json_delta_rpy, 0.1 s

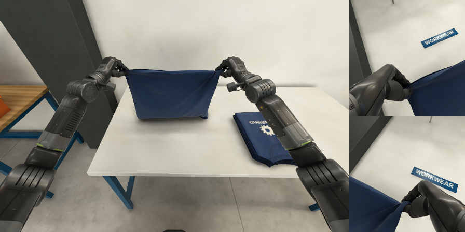R 698 -205 387, 75 37 -55, 58 6 82, 0, tips 16 39 125, 21 50 126, 5 48 125, -12 47 122, -28 49 109. L 698 224 387, 75 -37 -55, -57 6 -82, 0, tips 16 -38 125, 20 -51 126, 4 -48 126, -13 -47 121, -28 -48 110. Base. Head 0 43. Camera 76 0 685, 73 0 -69, 0 -100 0

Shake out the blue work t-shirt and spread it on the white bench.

{}
